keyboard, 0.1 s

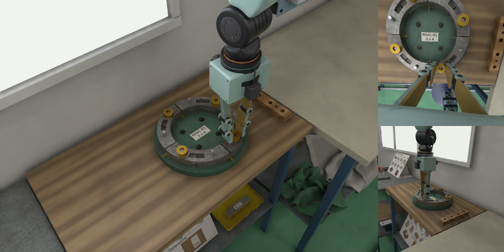R 94 680 585, 0 100 0, 84 0 54, 31. Base. Camera 1585, -4 74 67, 100 5 0

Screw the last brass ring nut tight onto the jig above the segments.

> e8 x31
